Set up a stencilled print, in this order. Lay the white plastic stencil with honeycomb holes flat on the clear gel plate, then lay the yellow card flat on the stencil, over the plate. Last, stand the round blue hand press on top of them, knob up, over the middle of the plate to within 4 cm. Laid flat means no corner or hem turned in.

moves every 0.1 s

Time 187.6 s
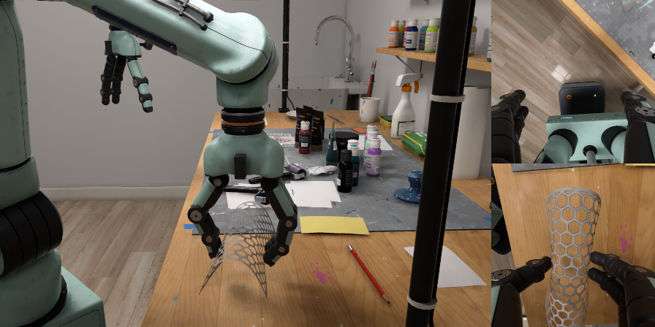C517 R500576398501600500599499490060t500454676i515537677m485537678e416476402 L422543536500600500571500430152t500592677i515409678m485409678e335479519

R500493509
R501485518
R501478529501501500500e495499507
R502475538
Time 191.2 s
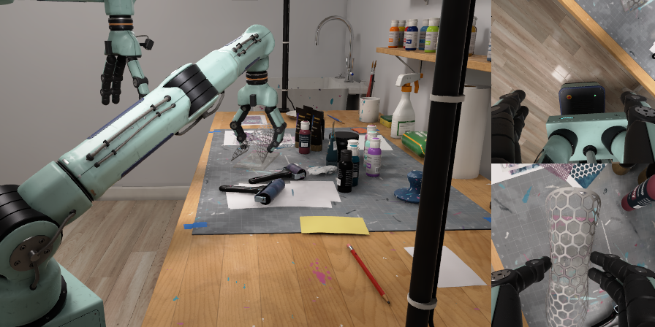C517 R508579560504600509595499469061t500453676i515536677m485536678e471530474 L422543536500600500571500430152t500592677i515409678m485409678e335479519

R501519504
R500510501
R500503500
hold
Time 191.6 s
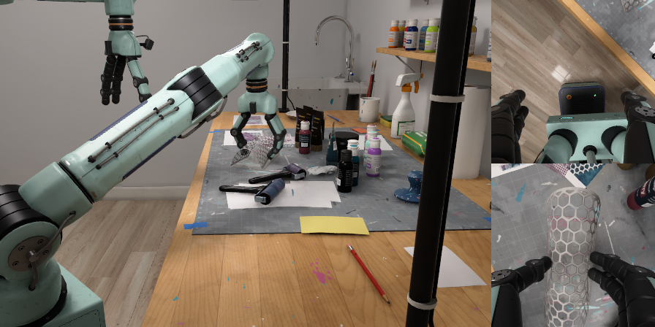C517 R508583561504599509595499468061t500453676i515536677m485536678e473531473 L422543536500600500571500430152t500592677i515409678m485409678e335479519

hold
Rt500499501i500502501m500502501
R500498500t500491501i500513502m500513502
Rt500481500i500526501m500526501
R500498500t500479500i500529500m500529500
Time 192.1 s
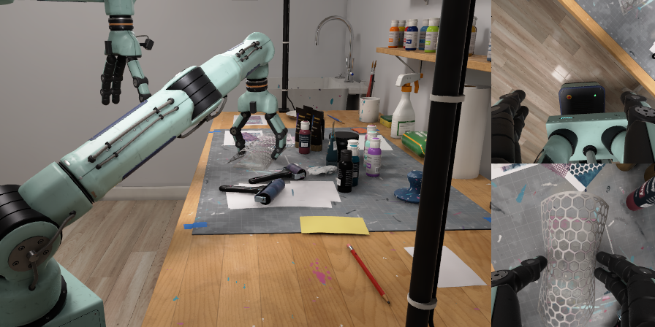C517 R508582561504599509595499468091t500440677i515554679m485554680e472531473 L422543536500600500571500430152t500592677i515409678m485409678e335479519

Rt500483499
Rt500492500i500510499
Rt500498500
Rm500501499
R500498499t500502500i500499500m500500499
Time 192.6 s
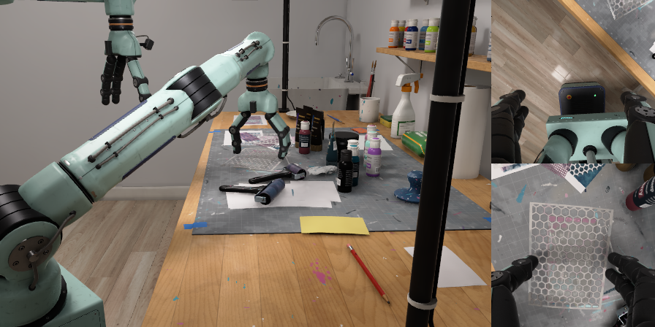C517 R508582561504599509595499468116t500429677i515568678m485568679e472531473 L422543536500600500571500430152t500592677i515409678m485409678e335479519

R500489494t500498500i500503500m500503500
R499478487500499500500
R499466480m500503500e501483485
R500461475499499500500e500480482
